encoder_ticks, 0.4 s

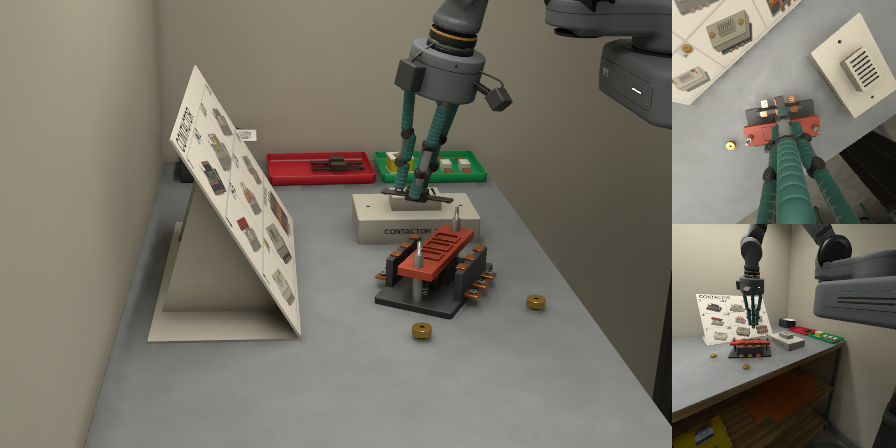R joints 0 -42 30 127 -39 24 64, 494 170 993, 19 -9 -98, 4 -99 10, 21. Torso joints 876. Base. Camera 722 1446 1427, -9 -93 -36, -100 9 1
2053,1567,2392,3497,1604,2321,2771,21,876,0,0,2048

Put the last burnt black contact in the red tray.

2183,1592,2355,3578,1525,2233,2681,15,876,0,0,2048
